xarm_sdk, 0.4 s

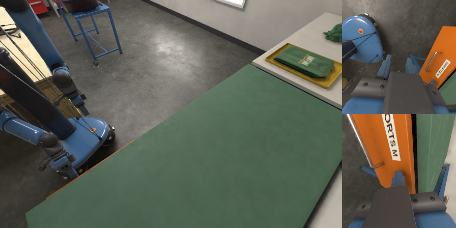R 627 -210 167, 72 -25 -65, 61 -21 76, 0. L 429 75 270, 10 -3 -99, 94 -33 10, 42. Base. Camera 1161 -157 970, -32 52 -79, 86 51 -2
right.set_servo_cartesian([626.9, -209.9, 166.7, 130.3, -0.1, 70.7])
right.set_gripper_position(0)
left.set_servo_cartesian([429.0, 74.8, 270.4, 174.2, -0.2, 70.6])
left.set_gripper_position(377)
base.move(0.0, 0.0, 0.0)

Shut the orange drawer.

right.set_servo_cartesian([634.8, -212.9, 166.3, 130.2, -0.1, 70.8])
right.set_gripper_position(1)
left.set_servo_cartesian([429.2, 74.8, 270.3, 174.2, -0.2, 70.6])
